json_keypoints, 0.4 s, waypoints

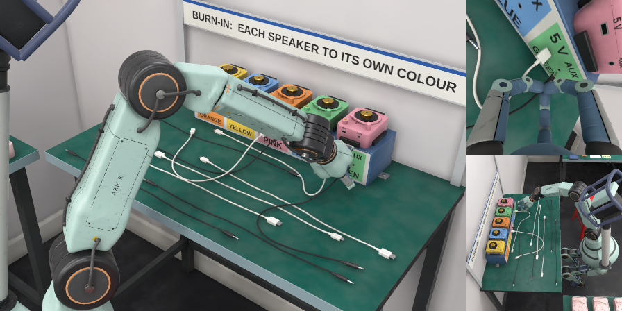R 580 -235 48, 69 -3 -72, 31 -90 32, 1, tips 0 -9 133, 6 3 131, -8 6 133. Base. Camera -481 -704 828, 67 50 -54, 60 -80 1
{"arm": {"points": [497.6, -231.7, 135.3, 577.1, -225.8, 45.0, 583.3, -244.2, 51.7], "thumb": [0.0, -8.7, 132.8], "index": [5.5, 3.4, 130.8], "middle": [-7.8, 5.7, 133.0]}, "base": [0.0, 0.0, 0.000]}

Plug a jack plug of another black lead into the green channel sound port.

{"arm": {"points": [508.0, -233.2, 133.2, 587.5, -227.6, 43.0, 593.6, -245.5, 49.5], "thumb": [0.0, -4.7, 129.8], "index": [2.5, 1.4, 128.7], "middle": [-2.8, 1.7, 129.0]}, "base": [-0.1, 0.0, 0.000]}
